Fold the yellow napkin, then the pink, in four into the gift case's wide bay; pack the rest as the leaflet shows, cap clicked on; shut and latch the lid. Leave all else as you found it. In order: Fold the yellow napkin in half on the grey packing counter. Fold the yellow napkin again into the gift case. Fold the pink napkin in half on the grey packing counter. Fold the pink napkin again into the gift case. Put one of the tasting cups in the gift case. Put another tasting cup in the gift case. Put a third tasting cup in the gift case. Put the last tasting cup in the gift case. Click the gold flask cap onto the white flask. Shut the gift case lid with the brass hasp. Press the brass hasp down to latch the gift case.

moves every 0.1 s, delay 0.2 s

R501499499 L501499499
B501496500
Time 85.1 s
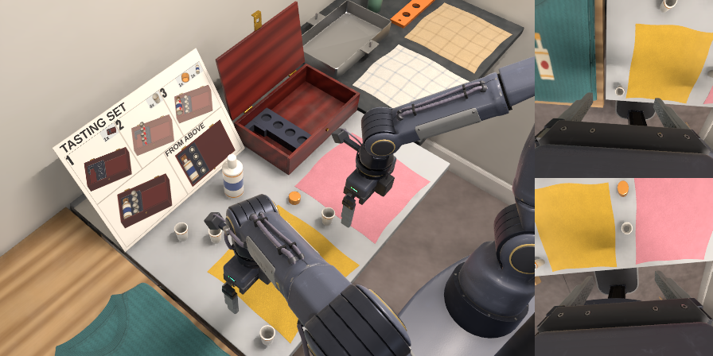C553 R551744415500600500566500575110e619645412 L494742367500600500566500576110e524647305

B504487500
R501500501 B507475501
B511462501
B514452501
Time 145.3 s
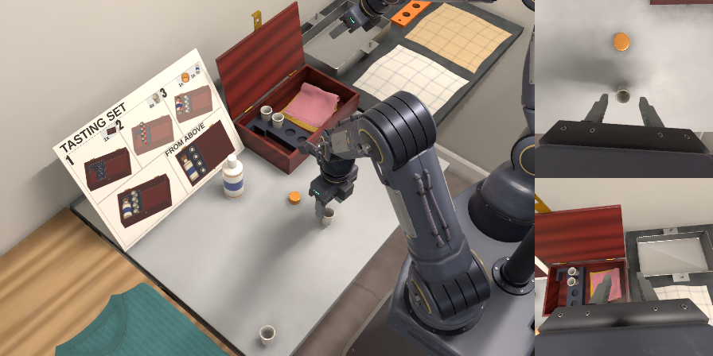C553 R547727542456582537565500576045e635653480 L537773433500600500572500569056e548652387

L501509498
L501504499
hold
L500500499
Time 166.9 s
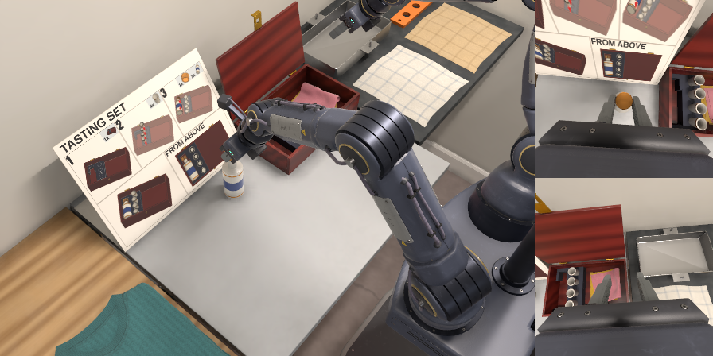C553 R547727542456582537565500576045e635652480 L479749457462587533565500576030e540655385

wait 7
L501499500
hold
hold
hold
L502500499
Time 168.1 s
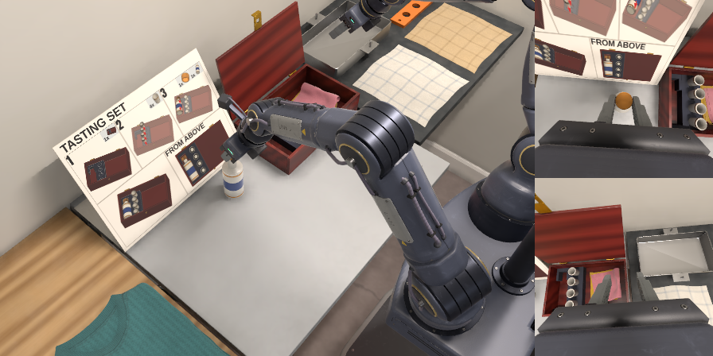C553 R547727542456582537565500576045e635652480 L479749457462587533565500576030e540655385

L502502498
L502504498
L501506499
L501505499
hold
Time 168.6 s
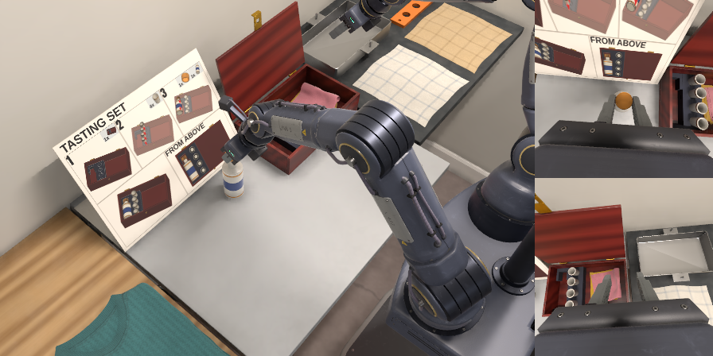C553 R547727542456582537565500576045e635652480 L480751456462587533565500576030e540655385

hold
hold
L501504500
L501508500
L500509499
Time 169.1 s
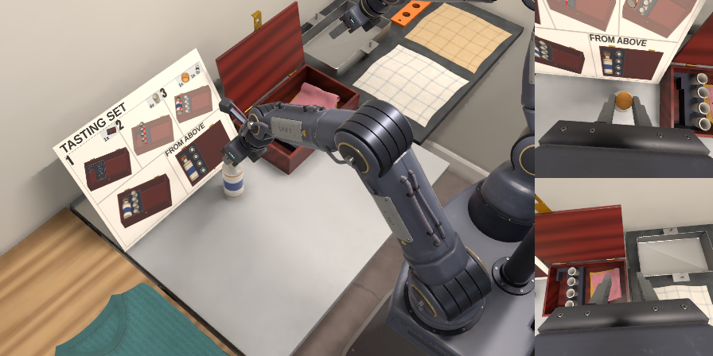C553 R547727542456582537565500576045e635652480 L480752456462587533565500576030e540655386

L500506499
L501505499
hold
L501504500499500499500
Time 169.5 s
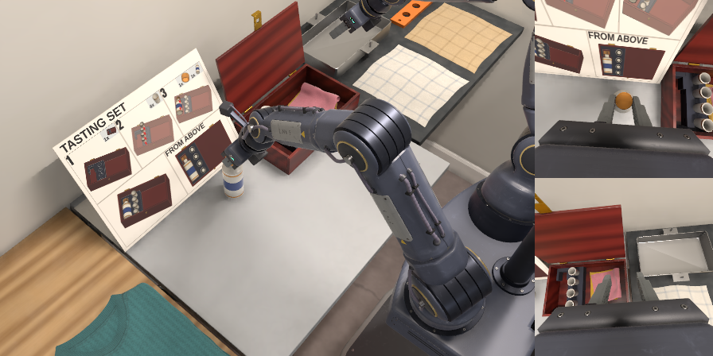C553 R547727542456582537565500576045e635652480 L480754456462586533565500576030e540656387

hold
hold
L502487500
L504471503
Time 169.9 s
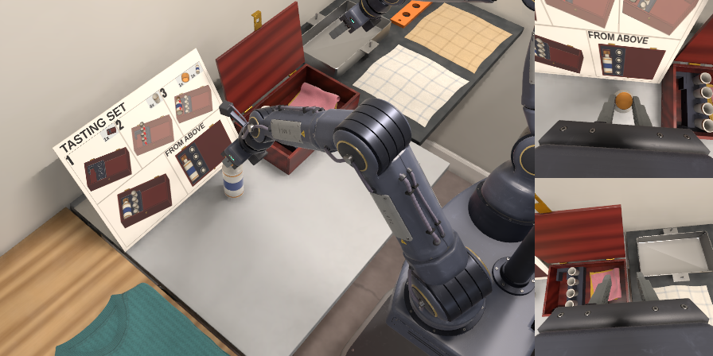C553 R547727542456582537565500576045e635652480 L480754456462587532565500576030e540656387

L510462515498500497500
L519465527495500494500e502501508
L526472537493500492500
L528478541492500491500
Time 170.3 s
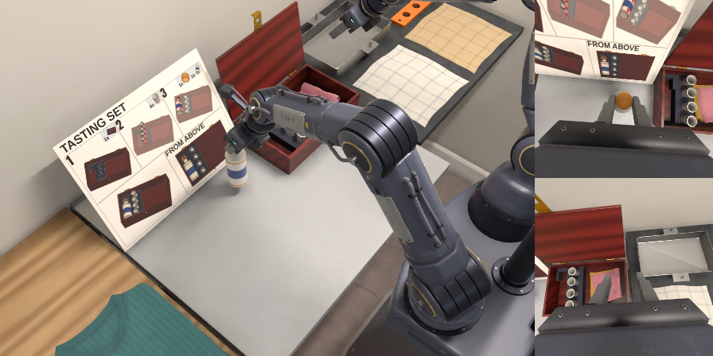C553 R547727542456582537565500576045e635652480 L483744461465589530565500576030e542654385

L530482542492500491500
L529484540493500491500
L528486539493500491500
L524491535493500492500
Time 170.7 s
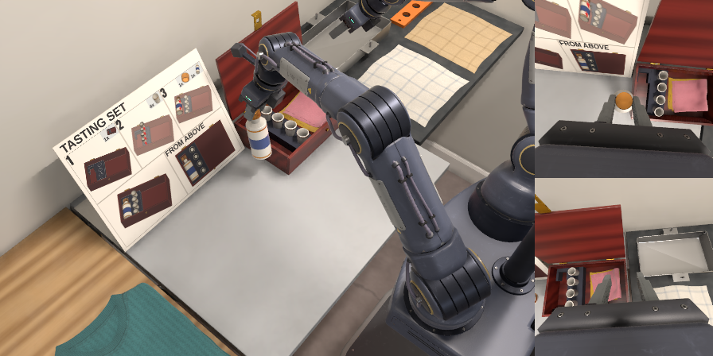C553 R547727542456582537565500576045e635652480 L494735478478596518565500576030e542659397

L517507523496501495500
L507522509
L500528500
L500526498
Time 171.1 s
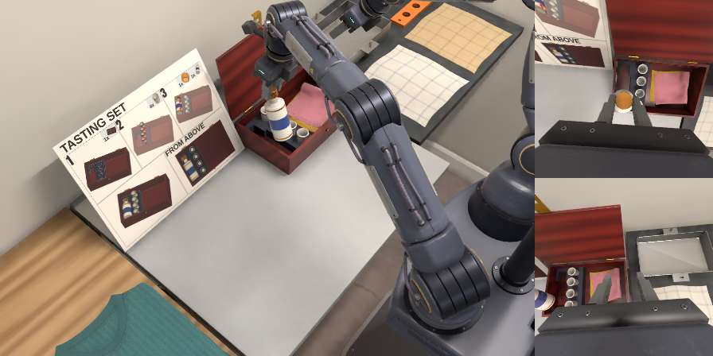C553 R547727542456582537565500576045e635652480 L503734491487599510565500576030e543670413

L500515498
L500504498
hold
hold
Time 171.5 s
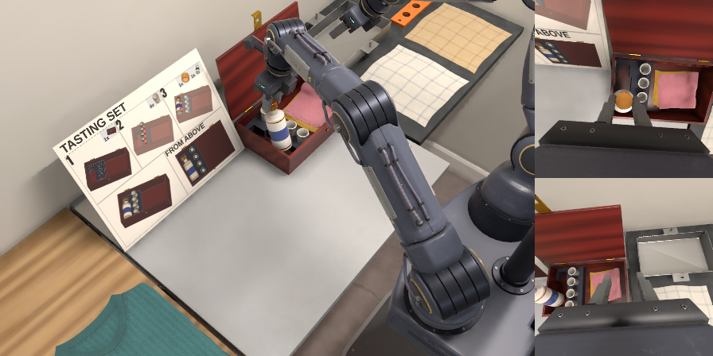C553 R547727542456582537565500576045e635652480 L503745491487599511565500576030e542672414

hold
hold
L500498498
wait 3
L500509498
L498520499
L493521503501499501500
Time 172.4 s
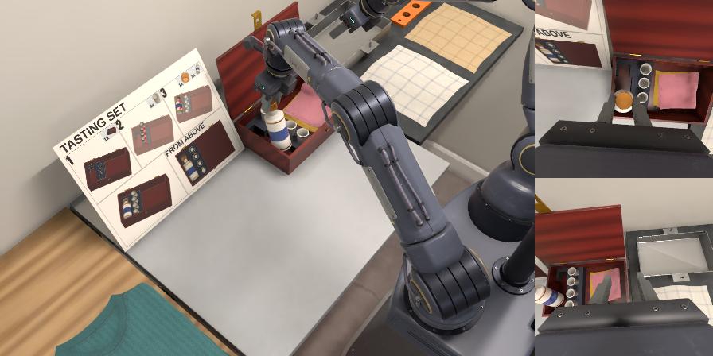C553 R547727542456582537565500576045e635652480 L503745491487599511565500576030e542672414

L488517508502499502500
L484512513503500503500
L482514515503501504500
L483520514503500503500
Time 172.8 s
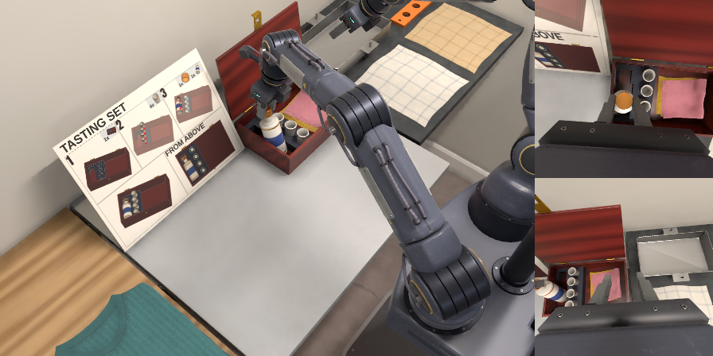C553 R547727542456582537565500576045e635652480 L499753493485598513564500577030e540676416

L486525510502500502500
L494531505499500499500
L498530502498500497500
L501527499497500496500
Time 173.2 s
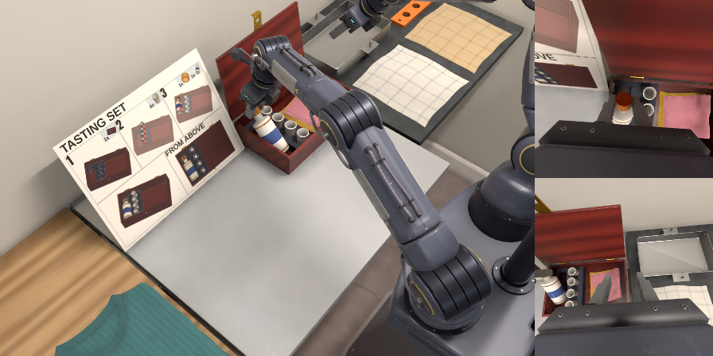C553 R547727542456582537565500576045e635652480 L492760499481597516565500576030e538684421

L502525498497500496500
L501521498497500496500
L500516499498500497500
L500510500
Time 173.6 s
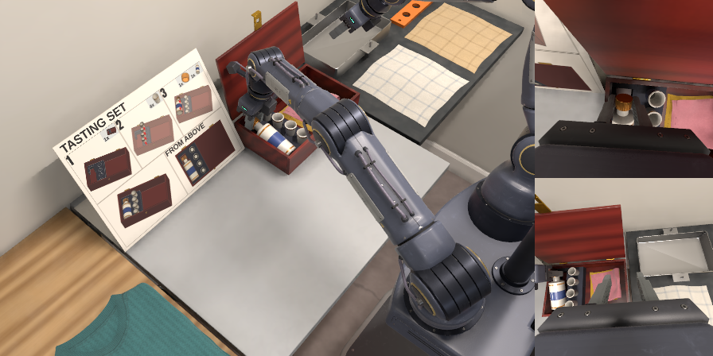C553 R547727542456582537565500576045e635652480 L492772500487598511565500576030e536694425

L501507499
hold
hold
L500500499
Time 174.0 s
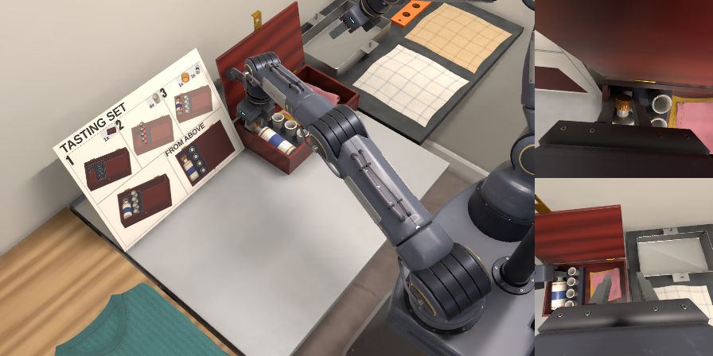C553 R547727542456582537565500576045e635652480 L492776500489599510565500576029e535699426

hold
L501498499500500500500
hold
hold
L500498498
L500499498500500500510
L500499498500500500506
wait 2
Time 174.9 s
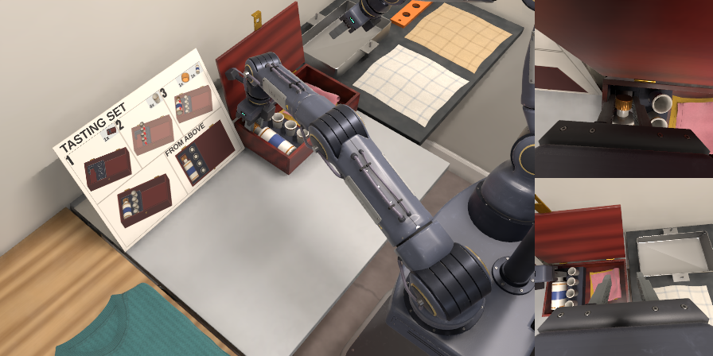C553 R547727542456582537565500576045e635652480 L492776500489599510565500576029e535699426

hold
hold
R499499498
R490494497501500500500 L500495499
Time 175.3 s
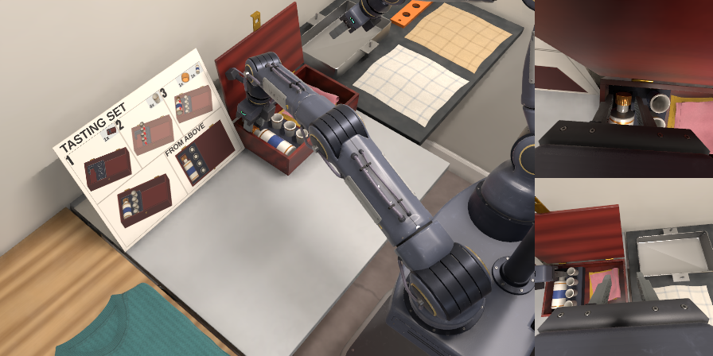C553 R547727542456582537565500576045e635652480 L492776500489599510565500576039e535699426

R479488495502500501500 L501489500
R468484492502500503500 L502476498
R460480490503500504500 L502462493501500500506
R456478489503500504500 L502460478
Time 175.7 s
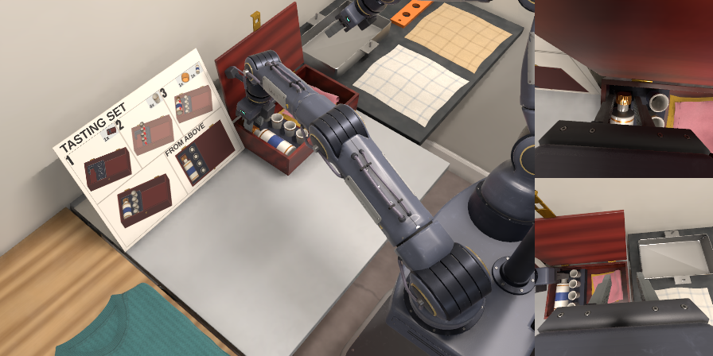C553 R543725541456581538565500576045e632653480 L492774500489599510565500576035e535699426

R456478489503500503500 L503470460500500500511
R457478490504500503500 L504480449
R456478490504500504500 L505484446500500500507
R456478490503500504500 L505486445
